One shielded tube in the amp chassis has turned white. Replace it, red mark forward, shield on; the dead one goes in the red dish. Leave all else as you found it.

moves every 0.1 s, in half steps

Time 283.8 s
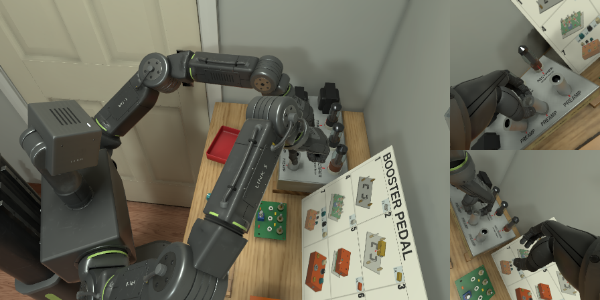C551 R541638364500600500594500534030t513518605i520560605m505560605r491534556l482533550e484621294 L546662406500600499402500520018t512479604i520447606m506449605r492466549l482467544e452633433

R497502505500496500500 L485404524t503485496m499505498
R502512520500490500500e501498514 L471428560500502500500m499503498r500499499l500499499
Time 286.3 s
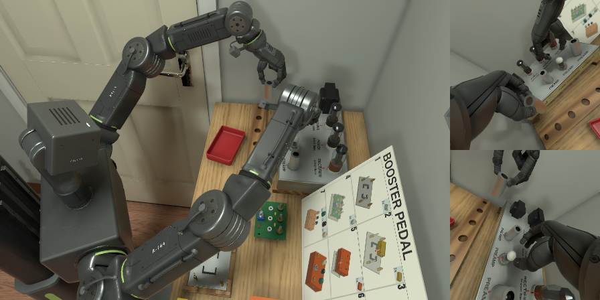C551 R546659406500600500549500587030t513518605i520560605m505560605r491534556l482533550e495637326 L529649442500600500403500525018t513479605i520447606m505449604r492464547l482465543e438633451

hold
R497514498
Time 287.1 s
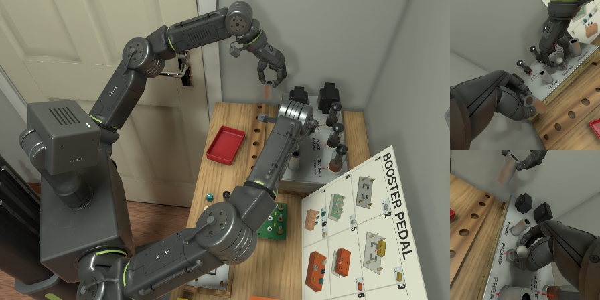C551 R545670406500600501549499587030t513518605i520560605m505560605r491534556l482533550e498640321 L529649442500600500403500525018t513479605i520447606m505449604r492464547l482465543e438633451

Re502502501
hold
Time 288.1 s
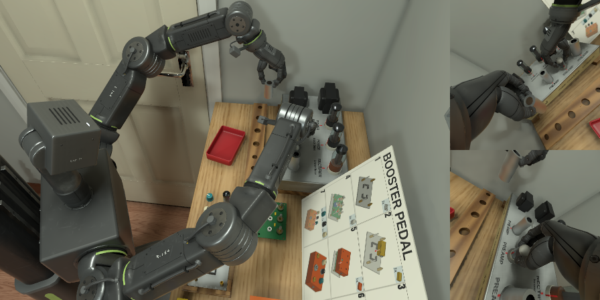C551 R546671406500600501549499587017t513523604i520552606m505552606r491534556l482533550e498640321 L529649442500600500403500525018t513479605i520447606m505449604r492464547l482465543e438633451

Rt502524492i499491496m500491495r500500497l501500498
Rt503530488i498488495m499488494
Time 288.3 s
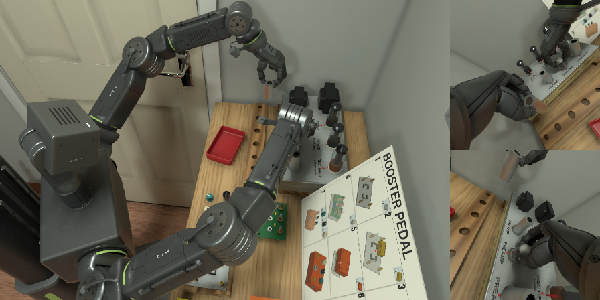C551 R545672406500600501549499587013t513526604i520551605m505552605r491534554l482533549e498640321 L529649442500600500403500525018t513479605i520447606m505449604r492464547l482465543e438633451

Rl501500498
Rm499487494r500500498l501500498
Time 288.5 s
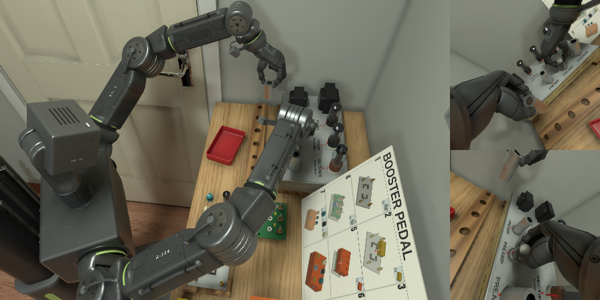C551 R545672406500600501549499587013t512527604i520551605m504552605r491534553l482533548e498640321 L529649442500600500403500525018t513479605i520447606m505449604r492464547l482465543e438633451

Ri498487495r500500498
Rr500500498l500500498
hold
Rr500500498l500500498
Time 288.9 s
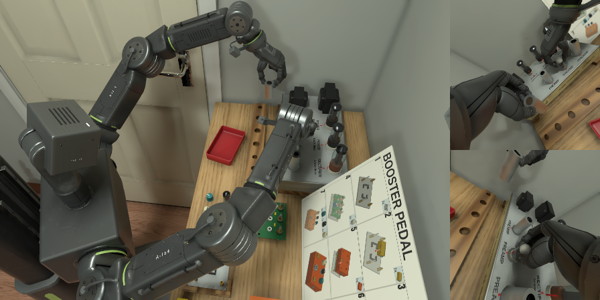C551 R545672406500600501548500587012t512527604i520551605m504552605r492533550l482533545e498640321 L529649442500600500403500525018t513479605i520447606m505449604r492464547l482465543e438633451

hold
R499494497
R499488497r500501498l500501499
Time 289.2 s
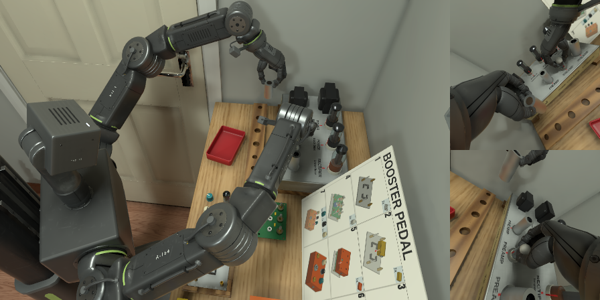C551 R545671406500600500548500587012t512527604i520551605m504552605r492533549l482533545e498640321 L529649442500600500403500525018t513479605i520447606m505449604r492464547l482465543e438633451

R499478497
R497468498
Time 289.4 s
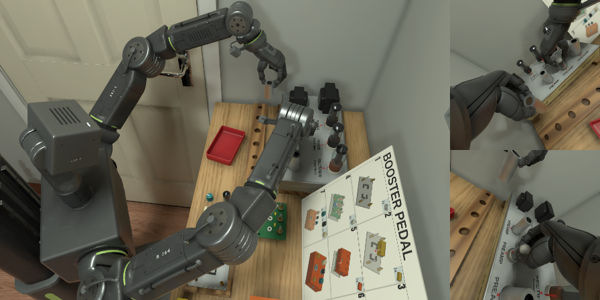C551 R546671406500600500549500587012t512527604i520551605m504552605r492534548l482534544e498640321 L529649442500600500403500525018t513479605i520447606m505449604r492464547l482465543e438633451

R488450500500498500500
R476432504500494500500
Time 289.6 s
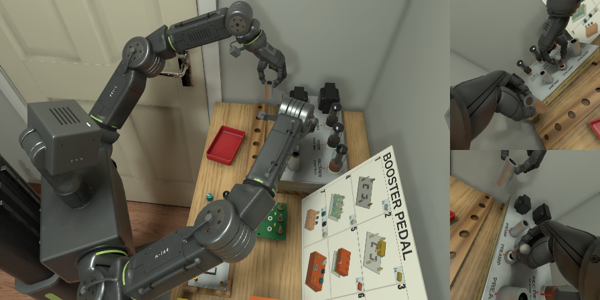C551 R545666406500600501548500588012t512527604i520551605m504552605r492534548l482534544e497639322 L529649442500600500403500525018t513479605i520447606m505449604r492464547l482465543e438633451

R453434511500484500500r500501499l500501499
R423450523500472500500
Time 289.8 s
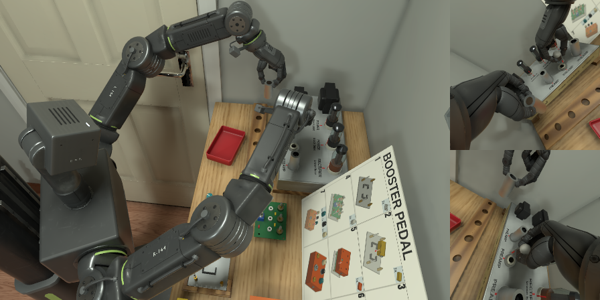C551 R541661407500600501544500590012t512527604i520551605m504552605r492535547l482535543e496637323 L529649442500600500403500525018t513479605i520447606m505449604r492464547l482465543e438633451

R397470531500462500500e488482497
R379484534500456500500e490484497
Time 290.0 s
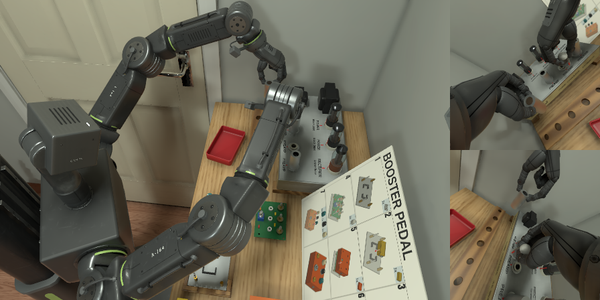C551 R533659410500600500535500594012t512527604i520551605m504552605r492535547l482535543e495636323 L529649442500600500403500525018t513479605i520447606m505449604r492464547l482465543e438633451

R372496537500452500500e492490498
R371508536500452500500e496496502
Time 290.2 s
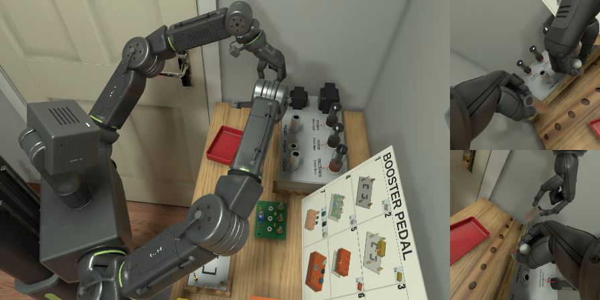C551 R523658413500600500522500598012t512527604i520551605m504552605r492535547l482535543e494634322 L529649442500600500403500525018t513479605i520447606m505449604r492464547l482465543e438633451

R375526536500454500500e501504505
R380546535500456500500e508514507
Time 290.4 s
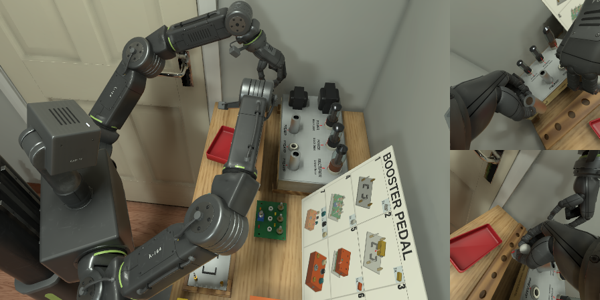C551 R513660416501600500510500600012t512527604i520551605m504552605r492535547l482535543e494634322 L529649442500600500403500525018t513479605i520447606m505449604r492464547l482465543e438633451

R392568531501460503500e514524508
R407586526501466503500e518530509
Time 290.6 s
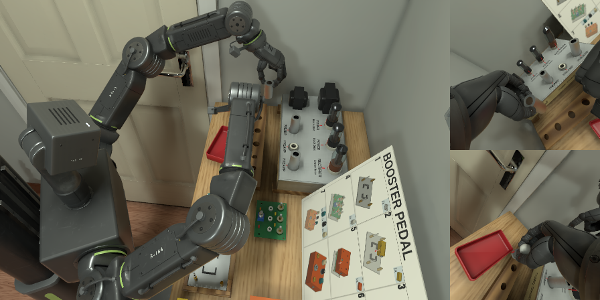C551 R505666419501600500499500600012t512527604i520551605m504552605r492535547l482535543e494635323 L529649442500600500403500525018t513479605i520447606m505449604r492464547l482465543e438633451

R428590519501474503500e519532507
R446578512501480503500
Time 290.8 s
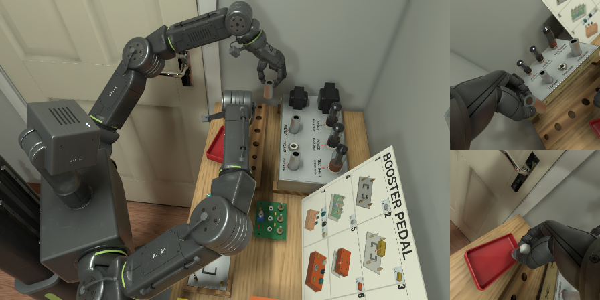C551 R499673420500600500491500600012t512527604i520551605m504552605r492535547l482535543e496637323 L529649442500600500403500525018t513479605i520447606m505449604r492464547l482465543e438633451

R465556507
Rt504526489i497486495r499501500
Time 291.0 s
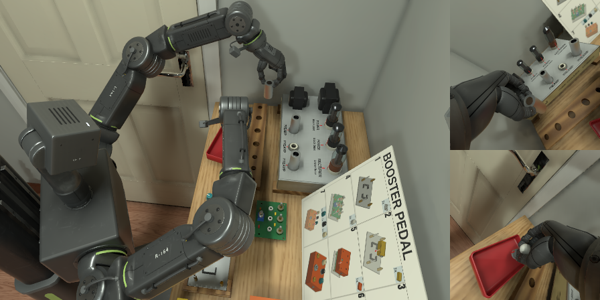C551 R497677421500600500488500599012t512527604i520551605m504552605r492535547l482535543e497639324 L529649442500600500403500525018t513479605i520447606m505449604r492464547l482465543e438633451

R491512499500498500500
hold
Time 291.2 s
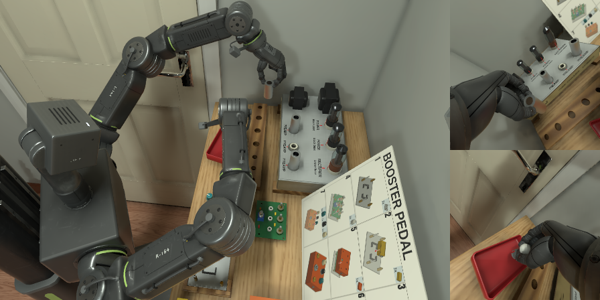C551 R496679421500600500488500599012t514527604i520552605m504552605r491536547l482535543e497640324 L529649442500600500403500525018t513479605i520447606m505449604r492464547l482465543e438633451

hold
hold
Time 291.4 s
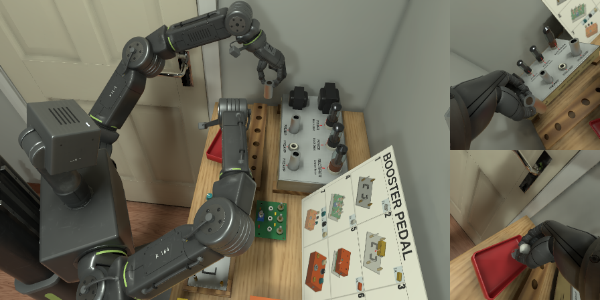C551 R496679421500600500488500599012t514527604i520552605m504552605r491536547l482535543e497640324 L529649442500600500403500525018t513479605i520447606m505449604r492464547l482465543e438633451

R499512497502500501500t501523490i498486494m501488494
R499528497502500504500t501520492i498488495m501490495
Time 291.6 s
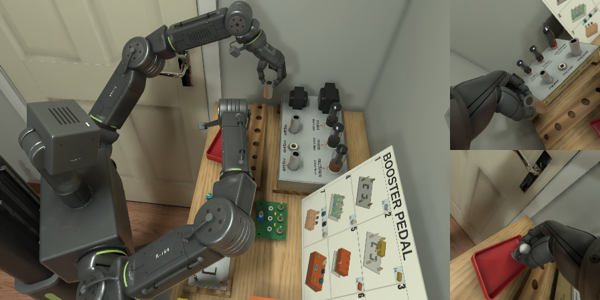C551 R496680421500600501488499599012t514527604i520552605m505552605r491536547l482535543e497640324 L529649442500600500403500525018t513479605i520447606m505449604r492464547l482465543e438633451

R499542497t500518494i498489496m501491496
R499548497t500517495i498490497m500492497
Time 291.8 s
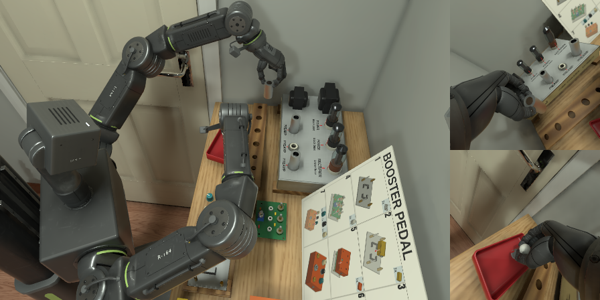C551 R496683421498600501488499599013t514526604i519552605m505552605r491536547l482535543e499642324 L529649442500600500403500525018t513479605i520447606m505449604r492464547l482465543e438633451

R498542496502500501500t500516495i499491497m500493497
R499532497t500515495
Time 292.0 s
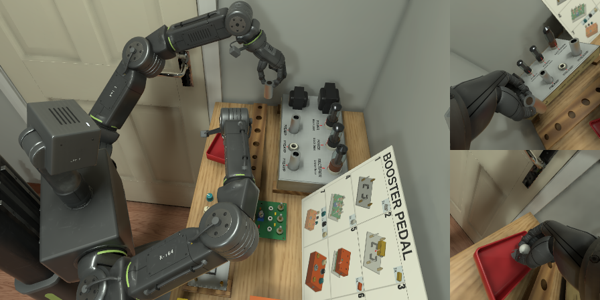C551 R496687421498600501488498599013t513526605i520552605m505552605r491536547l482535543e499643323 L529649442500600500403500525018t513479605i520447606m505449604r492464547l482465543e438633451

Ri499492497
Rt500514495
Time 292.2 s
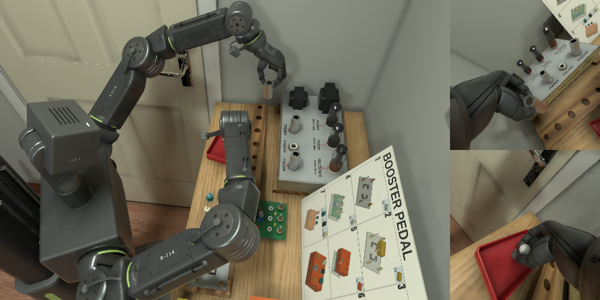C551 R496688421498600502488498599013t513526605i520552605m505552605r491536547l482535543e500644323 L529649442500600500403500525018t513479605i520447606m505449604r492464547l482465543e438633451

Rm500494497 Lt503489497m500500501
hold
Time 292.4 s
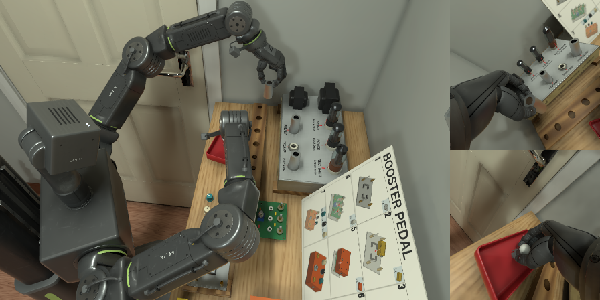C551 R496688421498600502488498599013t513526604i520552605m505552605r491536547l482535543e500644323 L529649442500600500403500525018t513479604i521447606m505448605r492464547l482465543e438633451

Rt500514496
hold
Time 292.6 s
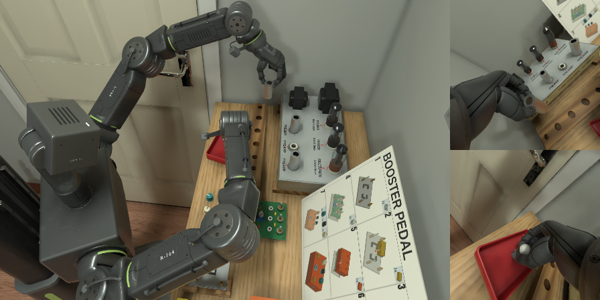C551 R496688421498600502488498599013t513526604i520552605m505552605r491536547l482535543e500644323 L529649442500600500403500525018t513479604i521447606m505448605r492464547l482465543e438633451

R499500497500498500500t500507498i499496499m500497499
Rt500501500i500501500m500500501
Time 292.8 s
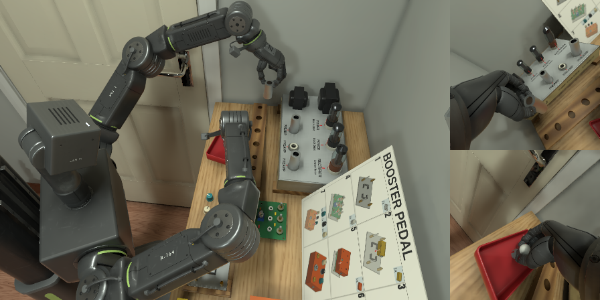C551 R496688421498600502487498599014t513525605i520552605m505552605r491536547l482535543e500644323 L529649442500600500403500525018t513479604i521447606m505448605r492464547l482465543e438633451

R498500499500496500500t500499500m500501500
R497500498500496500500t500499500i500502500m500502500
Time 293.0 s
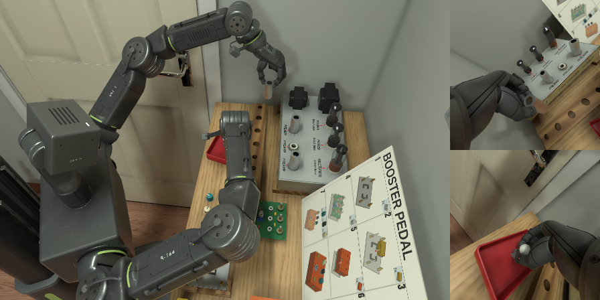C551 R496688421498600502486498599016t513524605i520553605m505553605r491536547l482535543e500645323 L529649442500600500403500525018t513479604i521447606m505448605r492464547l482465543e438633451

R497490498500496500500t500498500i500502500e497498501
R498472496t500497500i500503500m500503500e495490501
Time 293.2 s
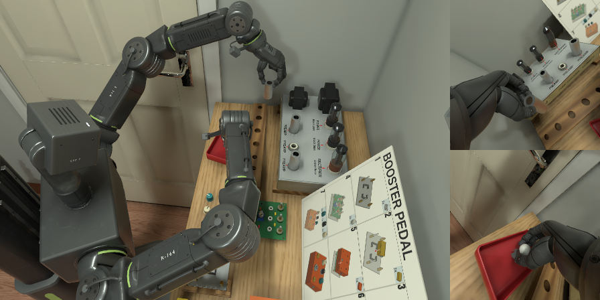C551 R496688421498600501485498599019t513523605i520555605m505554605r491536547l482535543e500645323 L529649442500600500403500525018t513479604i521447606m505448605r492464547l482465543e438633451

R498448496t500492500i500508500m500508500r500500501l500499503e489482503
R498422496t500490500i500510500m500511500r500498505e486476503
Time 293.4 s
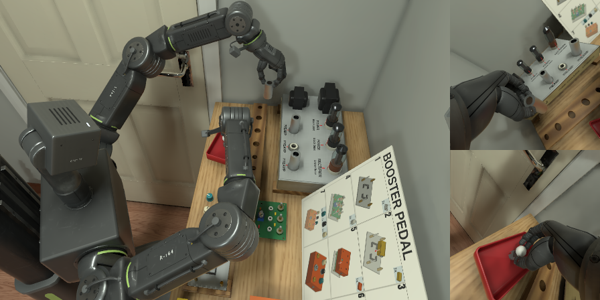C551 R496684421498600501485498599028t513519605i520559605m505559605r491536548l481534544e499643323 L529649442500600500403500525018t513479604i521447606m505448605r492464547l482465543e438633451

R498412480501496503500i500508500r500499504l501499505e489476491
R499416452499494506500i500505500e498480468
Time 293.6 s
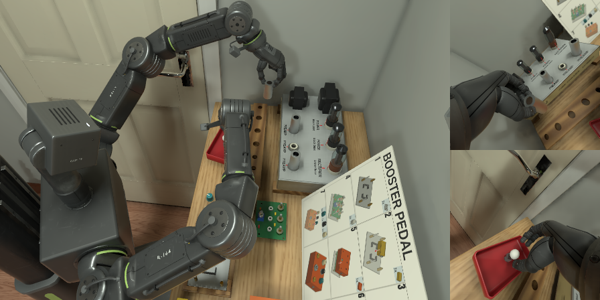C551 R496676420497600501484498599038t513514605i520564605m505565605r491535551l482534547e498641323 L529649442500600500403500525018t513479604i521447606m505448605r492464547l482465543e438633451

R500436418498490511500t500503500i500497500m500496500r500500502l500500502e509492440
R503460392496486514500l500500501e518506417
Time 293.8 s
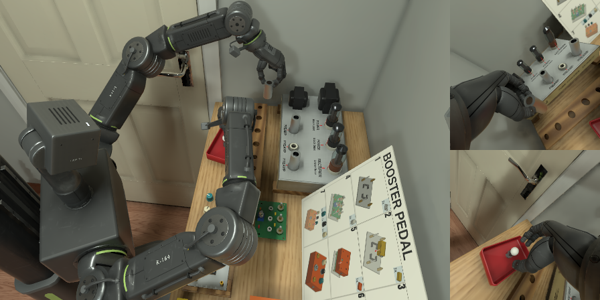C551 R496671414495600501482498598035t513515605i520563605m505563605r491535552l482534548e499640319 L529649442500600500403500525018t513479604i521447606m505448605r492464547l482465543e438633451

R504482374494484517500t500504500r500500502l500500501e521520403
R504500367491482518500e522530399
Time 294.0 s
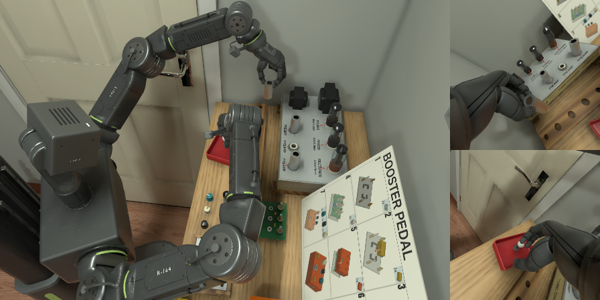C551 R496670406491600500478498598031t513517605i520561605m505561605r491534553l482534549e500641311 L529649442500600500403500525018t513479604i521447606m505448605r492464547l482465543e438633451

R502514366491484518500r500500502e520538398
R500524369491484518500e513540401
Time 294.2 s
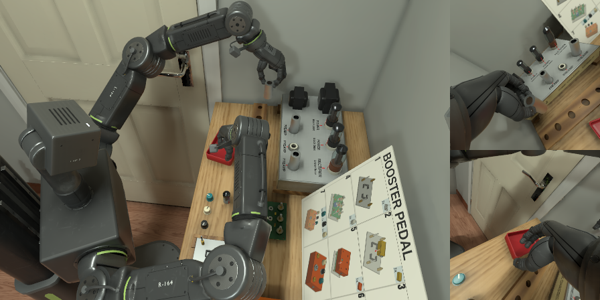C551 R497671393486599497473499596030t513518605i520561605m505561605r491534554l482534549e502643303 L529649442500600500403500525018t513479604i521447606m505448605r492464547l482465543e438633451

R500530385492486516500l501500501
R499528408493488512500r500499501
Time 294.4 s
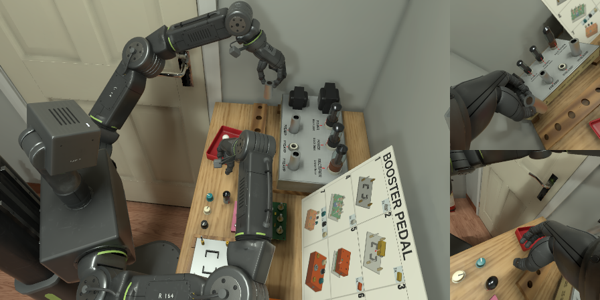C551 R497674384482598495469500595030t513518605i520561605m505561605r491534555l482534550e503646295 L529649442500600500403500525018t513479604i521447606m505448605r492464547l482465543e438633451

R500522439495492509500l500499501
R499514467
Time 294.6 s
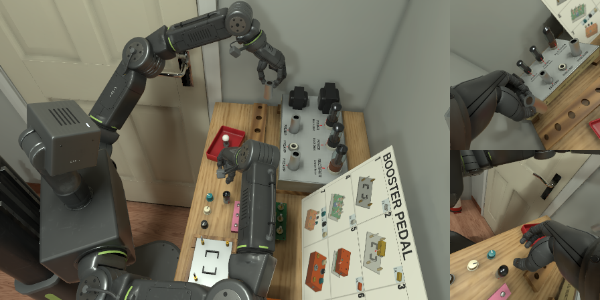C551 R497675379480598493467500595030t513518605i520561605m505561605r491534556l482533550e503649290 L529649442500600500403500525018t513479604i521447606m505448605r492464547l482465543e438633451

Lt501490497m500501499
R499502495
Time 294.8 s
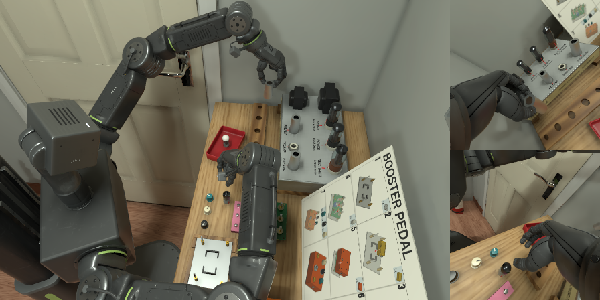C551 R497676378479597492467500594030t513518605i520561605m505561605r491533556l482533550e503650289 L529649442500600500403500525018t513479604i521447606m505449605r492464547l482465543e438633451

hold
hold
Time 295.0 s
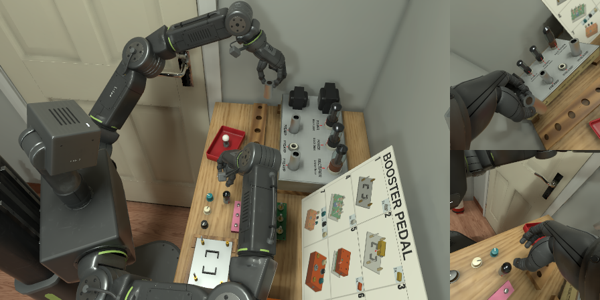C551 R497676378479597492467500594030t513518605i520561605m505561605r491533556l482533550e503650289 L529649442500600500403500525018t512479604i520447606m505449605r492464547l482465543e438633451

R500512481499498502500
R502526466498498503500
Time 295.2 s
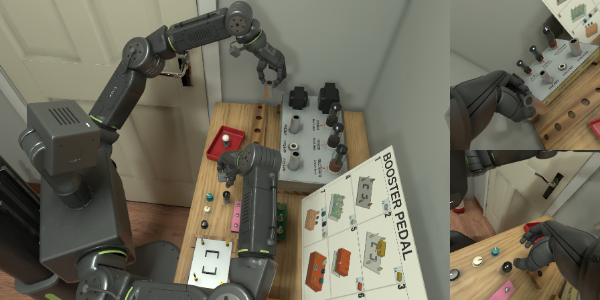C551 R497677377479597492467501594030t513518605i520561605m505561605r491533556l482533550e503650289 L529649442500600500403500525018t512479604i520447606m505449605r492464547l482465543e438633451

R502544459
R501556463498500503500
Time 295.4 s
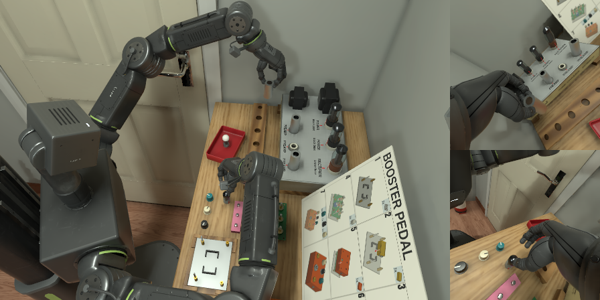C551 R497680373478597491466501594030t513518605i520561605m505561605r491533556l482533550e503652286 L529649442500600500403500525018t512479604i520447606m505449605r492464547l482465543e438633451

R500560477e503530476
R498556487e502522485
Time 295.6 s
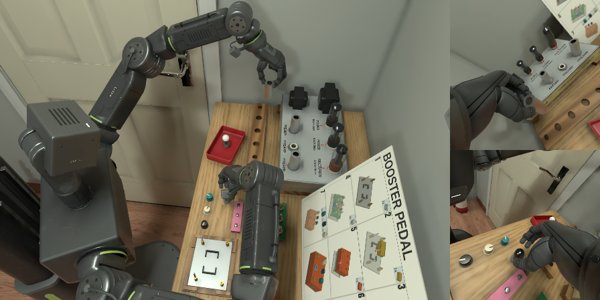C551 R497686371477597491466501594030t513518605i520561605m505561605r491533556l482533550e503655283 L529649442500600500403500525018t512479604i520447606m505449605r492464547l482465543e438633451

R498538496 Lt503490498i498510496
hold
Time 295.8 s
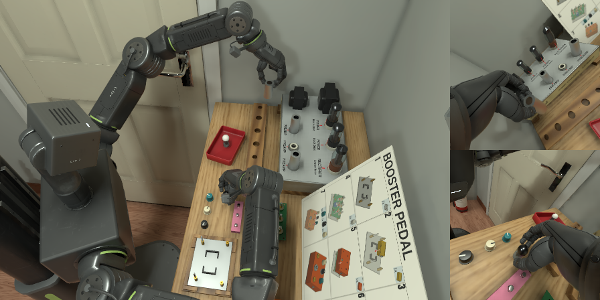C551 R497689371477597491466501594030t513518605i520561605m505561605r491533556l482533550e503656282 L529649442500600500403500525018t513479604i520447606m505449605r492464547l482465543e438633451

hold
Rt500504500i500498500m500497500l501500500
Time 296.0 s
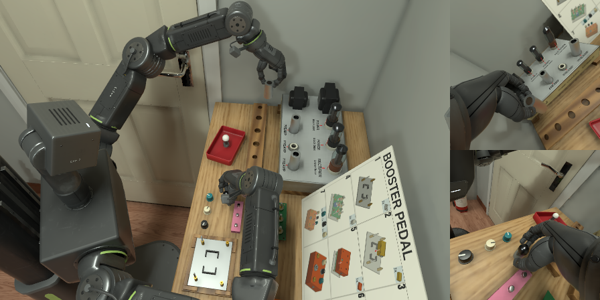C551 R497689371477597491466501594030t513518605i520561605m505560605r491533556l482533550e504656282 L529649442500600500403500525018t513479604i520447606m505449605r492464547l482465543e438633451

R498500499t500506500i500495500m500495500
Rt500506500m500495500
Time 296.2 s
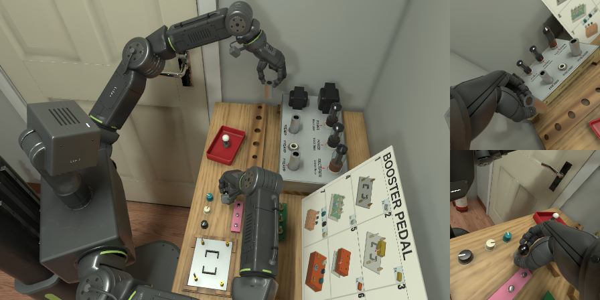C551 R497689371477597491466501594023t513522605i520558605m505557605r491533556l482533550e504656282 L529649442500600500403500525018t513479604i520447606m505449605r492464547l482465543e438633451

Rt500505500i500495500m500495500
Rt500505500i500495500m500495500
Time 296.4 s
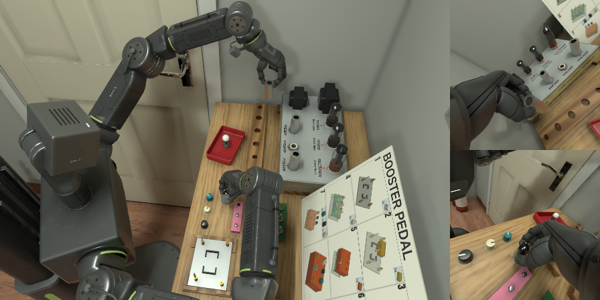C551 R497689371477597491466501594018t513524605i520555605m505554605r491533556l482533550e504656282 L529649442500600500403500525018t513479604i520447606m505449605r492464547l482465543e438633451

Rt500505500i500495500m500495500
Rt500500499i500495500m501500500
